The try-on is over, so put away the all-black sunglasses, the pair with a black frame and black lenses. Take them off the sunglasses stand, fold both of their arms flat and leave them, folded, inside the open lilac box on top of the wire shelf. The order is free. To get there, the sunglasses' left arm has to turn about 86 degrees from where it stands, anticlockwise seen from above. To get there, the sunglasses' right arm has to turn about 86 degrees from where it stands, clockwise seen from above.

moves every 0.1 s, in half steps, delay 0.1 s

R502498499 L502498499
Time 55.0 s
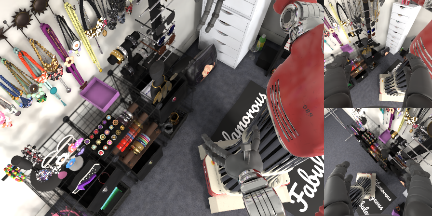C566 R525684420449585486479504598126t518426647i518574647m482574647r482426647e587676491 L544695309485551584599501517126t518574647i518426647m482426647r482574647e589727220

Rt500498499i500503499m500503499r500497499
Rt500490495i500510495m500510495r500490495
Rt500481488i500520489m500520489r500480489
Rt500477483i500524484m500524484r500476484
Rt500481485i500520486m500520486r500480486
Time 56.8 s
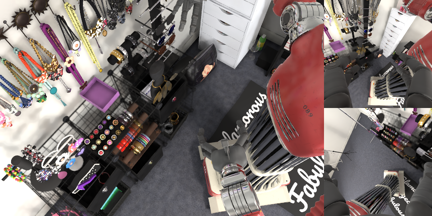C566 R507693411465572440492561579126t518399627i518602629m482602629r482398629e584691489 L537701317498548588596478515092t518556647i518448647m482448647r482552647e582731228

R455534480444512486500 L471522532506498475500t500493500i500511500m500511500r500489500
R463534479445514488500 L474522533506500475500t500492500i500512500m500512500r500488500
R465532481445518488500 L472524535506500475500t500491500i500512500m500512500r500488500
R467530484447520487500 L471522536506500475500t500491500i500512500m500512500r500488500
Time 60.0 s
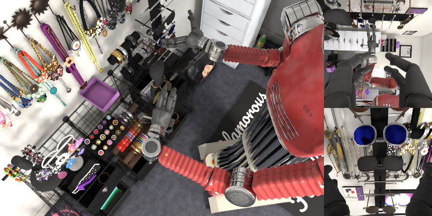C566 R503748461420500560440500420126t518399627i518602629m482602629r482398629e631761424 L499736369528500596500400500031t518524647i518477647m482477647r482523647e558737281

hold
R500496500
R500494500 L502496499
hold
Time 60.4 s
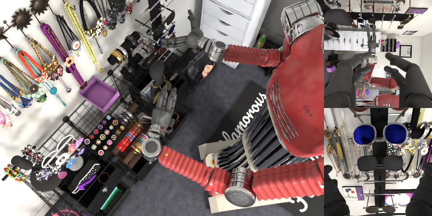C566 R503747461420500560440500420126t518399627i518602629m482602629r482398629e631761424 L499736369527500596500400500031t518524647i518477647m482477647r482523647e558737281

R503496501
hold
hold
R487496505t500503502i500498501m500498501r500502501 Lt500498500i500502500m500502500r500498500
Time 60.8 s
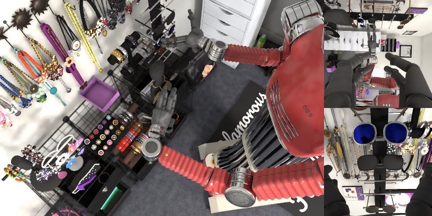C566 R503747461420500560440500420126t518399627i518602629m482602629r482398629e631761424 L499736369527500596500400500031t518524647i518477647m482477647r482523647e558737281

R472494512t500505504i500494503m500494503r500506503 Lt500495500i500505500m500505500r500495500
R468494516t500506505 Lt500495500i500505500m500505500
R470496517t500505505i500494503m500494503r500506503 Lt500495500i500505500m500505500r500495500
R478498516t500504504i500494503m500494503r500506503 Lt500495500i500505500m500505500r500495500
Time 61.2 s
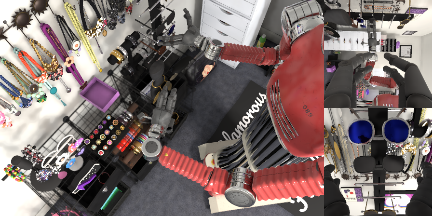C566 R497746463420500560440500420126t518405631i518595633m482595633r482405633e624762427 L498736369527500596500400500022t518519647i518481647m482481647r482519647e558737281

R486496514t500504504i500495504m500495504r500505504 Lt500495500i500505500m500505500r500495500
R492496507500498500500t500505504i500494504m500494504r500506504 Lt500495500i500505500m500505500r500495500
Rt500506504i500495504m500495504r500505504 Lt500495500i500505500m500505500r500495500
Rt500506504i500494504m500494504r500506504 Lt500495500i500505500m500505500r500495500
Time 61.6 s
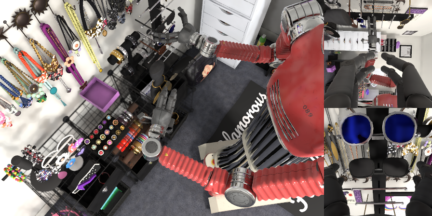C566 R494746466420500559441500420126t518410637i518589637m482589637r482411637e622762429 L498736369527500596500400500011t518513647i518486647m482486647r482514647e558737281

Rt500505503r500505503 Lt500495500i500505500m500505500r500495500
Rt500504502i500495503m500495503r500505503 Lt500495500i500505500m500505500r500495500
Rt500503503i500496503m500496503r500504503 Lt500495500i500505500m500505500r500495500
Rt500502502i500496503m500496503r500503503 Lt500498499i500504499m500504499r500496499
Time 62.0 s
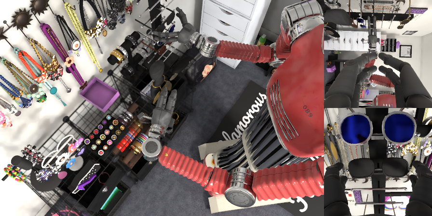C566 R494746465420500559441500420126t518416640i518584641m482584641r482417641e622762429 L498736369527500596500400500000t518507647i518492647m482492647r482508647e558737281

Rt500503502i500496503m500496503r500504503 Lt500490495i500515493m500515493r500485493
Rt500505503i500495503m500495503r500506503 Lt500487494i500519491m500518491r500482491
Ri500494503m500494503r500507503 Lt500495498i500508497m500507497r500493497
Rt500503502i500494503m500494503r500506503 Lt500497499i500505498m500504498r500496498
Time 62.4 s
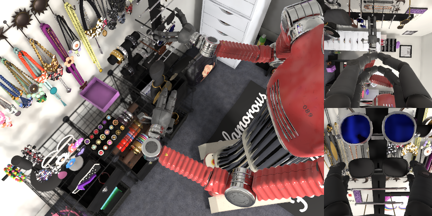C566 R494746465420500559441500420126t518421644i518578644m482578644r482422644e622762429 L498736369527500596500400500000t518505646i518494647m482494646r482506646e558737281

Rt500503502i500499500m500499500r500500501 Lt500498499i500505498
Rt500504501i500492503m500492503r500507503 Li500505498m500504498r500496498
Rt500514504i500476507m500476507r500524507
Rt500524506i500460508m500460508r500541508 Lt500497498i500504498
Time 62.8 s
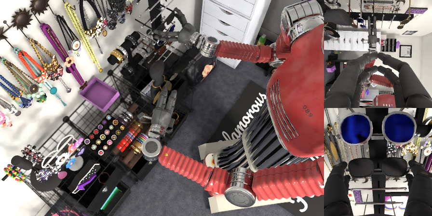C566 R494746465420500559441500420126t518423645i518577645m482577645r482423645e622762429 L499736369527500596500400500000t518506647i518493647m482494646r482506646e558737281

Rt500527506i500455507m500455507r500545507
Lm500504498r500496498
hold
hold
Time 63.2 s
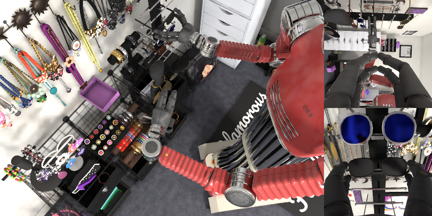C566 R494746465420500559441500420126t518424645i518576645m482576645r482424645e622762429 L499736369527500596500400500000t518506646i518493647m482494646r482506646e558737281

hold
R502498499 Lt500498499
hold
hold
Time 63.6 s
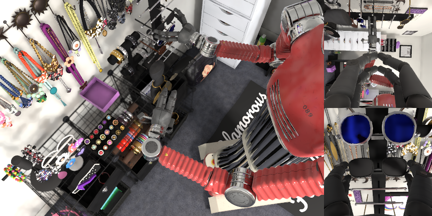C566 R494746465420500559441500420126t518424645i518576645m482576645r482424645e622762429 L499736369527500596500400500000t518506646i518493647m482494646r482506646e558737281

R514494493
R531490485500496500500
R549484478500490500500 Lm500503498r500497498
R564482477501482502500 L503496501
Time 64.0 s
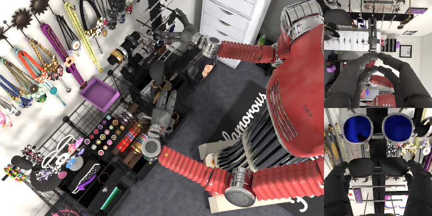C566 R500745462418500557443500418126t518424645i518576645m482576645r482424645e629760429 L498736369527500596500400500000t518506646i518493647m482494646r482506646e558737281

R574484480501474502500
R575488479501468502500
R572490476500464500500
R564490477500464500500
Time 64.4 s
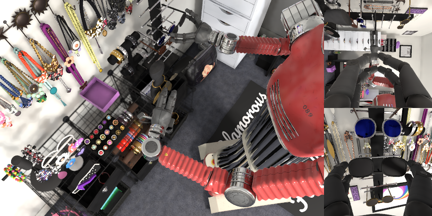C566 R514743457408500539461500408126t518424645i518576645m482576645r482424645e653747436 L498736369528500596500400500000t518506646i518493647m482494645r482507645e558737281

R553492477501464502500
R544494475501464502500
R537494474500464500500
R532494471500462500500
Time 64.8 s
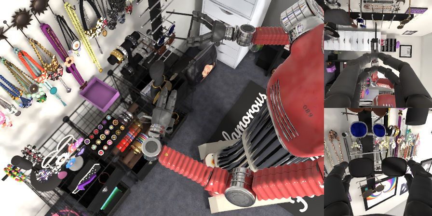C566 R526742450400500509491500400126t518424645i518576645m482576645r482424645e666736437 L499736369528500596500400500000t518506646i518493647m482494645r482507645e558737281

R523494470501462502500
R517494470501464502500
R514494469500464500500e500486519
R513494470500462500500e495486527 Li500503498
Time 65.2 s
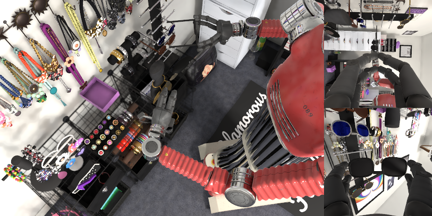C566 R530741444401500485515500401126t518424645i518576645m482576645r482424645e668731440 L499736369527500596500400500000t518506646i518493647m482494645r482507645e558737281

R513496470500462500500
R510496469500462500500
R509494467500464500500
R509494467500464500500
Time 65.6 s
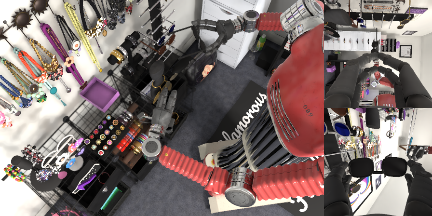C566 R532740435411500455545500411126t518424645i518576645m482576645r482424645e665728449 L499736369527500596500400500000t518506646i518493646m482494645r482507645e558736281

R509494467500462500500
R509494467500462500500
R507496468500464500500
R507494466500464500500
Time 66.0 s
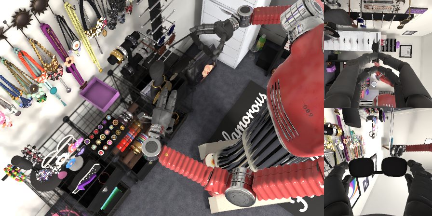C566 R535740428425500434566500425126t518424645i518576645m482576645r482424645e658726458 L499736369527500596500400500000t518506646i518493646m482494645r482507645e558736281

R507494466500464500500
R507494466500462500500 L501498502
R507494466500462500500 L502498516
R507494466500464500500 L502498535
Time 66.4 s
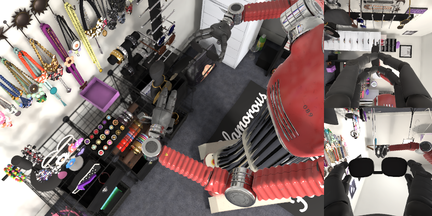C566 R537739420446500416584500446126t518424645i518576645m482576645r482424645e648725468 L498736370527500596500400500000t518506646i518493646m482494645r482507645e558736282

R507496468500468500500 L507496555
R505496473503472501500t500527506r500543507 L513496565
R505496479503476501500 L521498565
R505496483500482500500 L526498559
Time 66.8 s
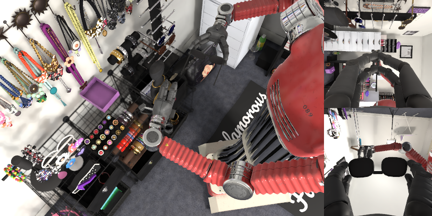C566 R538738413467501406594501467126t518424645i518576645m482576645r482424645e638724474 L500736382528500596500400500000t518506646i518493646m482494645r482507645e558736289

R503496490 L523498545
R501496497500498500500 L517498530
R502498499 L511496517
hold
